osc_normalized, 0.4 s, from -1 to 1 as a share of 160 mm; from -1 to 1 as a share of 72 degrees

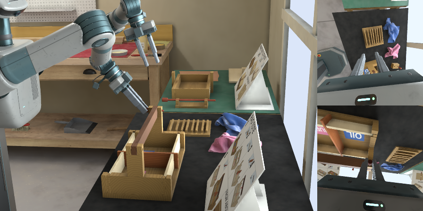R 554 98 999, 63 -1 -77, 1 100 0, 16. L 559 297 1147, 31 0 -95, 95 -3 31, 38. Base. Camera 865 -1544 1559, -14 94 -31, 99 14 -3

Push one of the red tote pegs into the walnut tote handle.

[-0.013, 0.001, -0.005, -0.001, 0.006, 0.001, 0.46, 0.002, 0.000, -0.001, 0.000, 0.000, 0.000, 0.40, 0.000, 0.000, 0.000]
